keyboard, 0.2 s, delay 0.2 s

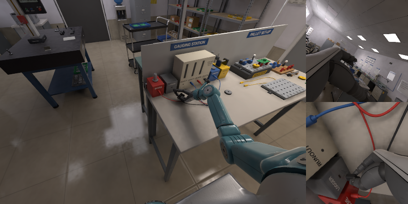R 154 490 586, -78 0 63, 0 100 0, 0, tips 15 37 124, 16 60 125, 7 44 63. L -417 -90 -162, -49 4 87, 82 37 44, 96, tips 15 12 123, 21 -106 124, 4 -106 125. Base. Head -22 45. Camera 543, 0 71 71, 100 0 0

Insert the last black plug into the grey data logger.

-
